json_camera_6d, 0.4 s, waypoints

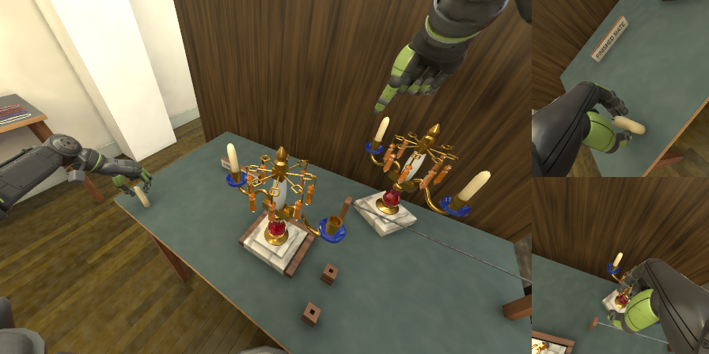R 224 -141 379, -19 60 77, 67 -50 56, 19, tips 15 23 124, 15 71 126, 6 43 74, -10 40 66, -22 39 59. L -428 46 681, -1 75 67, -82 38 -43, 25, tips 15 -27 125, 24 -66 125, 6 -68 125, -10 -40 66, -22 -39 59. Base. Head 12 42. Camera 568, 0 -74 -67
{"right": {"position": [0.224, -0.141, 0.379], "rotation": [-0.720, -0.623, 0.306, 0.666, -0.496, 0.556], "gripper": 0.019, "thumb": [0.015, 0.023, 0.124], "index": [0.015, 0.071, 0.126], "middle": [0.006, 0.043, 0.074], "ring": [-0.010, 0.040, 0.066], "little": [-0.022, 0.039, 0.059]}, "left": {"position": [-0.428, 0.046, 0.681], "rotation": [0.571, 0.550, -0.609, -0.821, 0.377, -0.430], "gripper": 0.025, "thumb": [0.015, -0.027, 0.125], "index": [0.024, -0.066, 0.125], "middle": [0.006, -0.068, 0.125], "ring": [-0.010, -0.040, 0.066], "little": [-0.022, -0.039, 0.059]}, "base": [0.000, 0.000, 0.000], "head": [0.207, 0.731]}

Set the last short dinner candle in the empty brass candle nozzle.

{"right": {"position": [0.224, -0.141, 0.379], "rotation": [-0.720, -0.624, 0.305, 0.666, -0.497, 0.556], "gripper": 0.019, "thumb": [0.015, 0.023, 0.124], "index": [0.015, 0.071, 0.126], "middle": [0.006, 0.044, 0.074], "ring": [-0.010, 0.040, 0.065], "little": [-0.022, 0.039, 0.059]}, "left": {"position": [-0.428, 0.046, 0.681], "rotation": [0.571, 0.550, -0.610, -0.821, 0.377, -0.430], "gripper": 0.011, "thumb": [0.015, -0.035, 0.125], "index": [0.024, -0.058, 0.125], "middle": [0.006, -0.061, 0.125], "ring": [-0.010, -0.040, 0.066], "little": [-0.022, -0.039, 0.059]}, "base": [0.000, 0.000, 0.000], "head": [0.207, 0.731]}
